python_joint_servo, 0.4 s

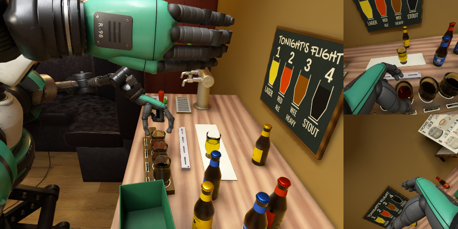R joints 50 98 23 129 72 -62 140, 497 -275 488, 79 61 -4, 61 -79 -6, 96, tips 15 -12 123, 21 106 124, 4 106 125, -13 107 122, -28 104 102. L joints 89 50 -60 123 60 -74 78, 547 46 111, -1 -45 -89, -100 0 1, 60, tips 15 -9 124, 24 -84 125, 6 -84 125, -10 -40 65, -21 -39 59. Torso joints 98. Base. Camera 375 -580 509, 29 84 -46, 95 -32 3
right.servo_j([0.870, 1.712, 0.407, 2.254, 1.257, -1.077, 2.449])
right.gripper.move(0.096)
right.move_thumb(0.015, -0.012, 0.123)
right.move_index(0.021, 0.106, 0.124)
right.move_middle(0.004, 0.106, 0.125)
right.move_ring(-0.013, 0.107, 0.122)
right.move_little(-0.028, 0.104, 0.102)
left.servo_j([1.560, 0.866, -1.046, 2.147, 1.042, -1.284, 1.359])
left.gripper.move(0.060)
left.move_thumb(0.015, -0.009, 0.124)
left.move_index(0.024, -0.084, 0.125)
left.move_middle(0.006, -0.084, 0.125)
left.move_ring(-0.010, -0.040, 0.065)
left.move_little(-0.021, -0.039, 0.059)
torso.move(0.098)
base.move(0.000, 0.000, 0.000)

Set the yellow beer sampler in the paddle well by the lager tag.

right.servo_j([0.872, 1.718, 0.411, 2.251, 1.264, -1.076, 2.448])
left.servo_j([1.701, 0.690, -1.082, 1.950, 0.986, -1.411, 1.476])
left.gripper.move(0.061)
torso.move(0.097)
